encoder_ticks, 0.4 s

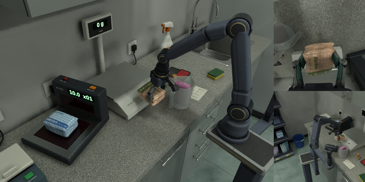R joints -19 10 4 120 -6 42 24, 452 126 1050, 17 0 -99, -6 100 -1, 71. Camera -162 740 1716, 62 -51 -59, -63 -78 0
1832,2158,2092,3413,1976,2520,2320,71

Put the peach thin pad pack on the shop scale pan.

1842,2301,2080,3135,1978,2654,2321,70
